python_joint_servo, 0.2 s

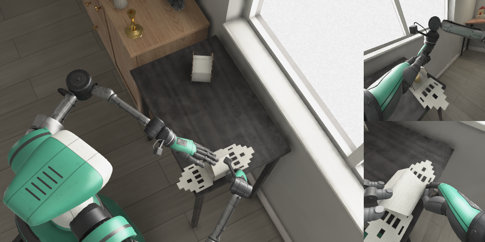R joints 59 47 -27 90 69 -90 38, 581 -258 833, -33 42 -84, 92 -8 -40, 0, tips 33 78 94, 29 111 121, 5 40 64, -10 38 59, -22 37 55. L joints 106 27 -91 105 78 -38 50, 491 -145 908, -18 -44 -88, -75 64 -16, 30, tips 55 -104 74, 27 -143 97, 4 -154 102, -18 -145 97, -40 -121 88. Torso joints 147. Base. Camera 116 -503 2450, 28 31 -91, 76 -65 2
right.servo_j([1.035, 0.824, -0.478, 1.570, 1.198, -1.579, 0.670])
right.gripper.move(0.000)
right.move_thumb(0.033, 0.078, 0.094)
right.move_index(0.029, 0.111, 0.121)
right.move_middle(0.005, 0.040, 0.064)
right.move_ring(-0.010, 0.038, 0.059)
right.move_little(-0.022, 0.037, 0.055)
left.servo_j([1.856, 0.480, -1.591, 1.824, 1.365, -0.655, 0.881])
left.gripper.move(0.030)
left.move_thumb(0.055, -0.104, 0.074)
left.move_index(0.027, -0.143, 0.097)
left.move_middle(0.004, -0.154, 0.102)
left.move_ring(-0.018, -0.145, 0.097)
left.move_little(-0.040, -0.121, 0.088)
torso.move(0.147)
base.move(0.000, 0.000, 0.000)

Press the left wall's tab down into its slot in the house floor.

right.servo_j([1.042, 0.813, -0.491, 1.549, 1.196, -1.594, 0.670])
right.move_thumb(0.034, 0.079, 0.094)
right.move_index(0.023, 0.108, 0.122)
left.servo_j([1.874, 0.469, -1.598, 1.815, 1.410, -0.678, 0.817])
left.gripper.move(0.029)
left.move_index(0.027, -0.143, 0.098)
left.move_little(-0.040, -0.123, 0.085)
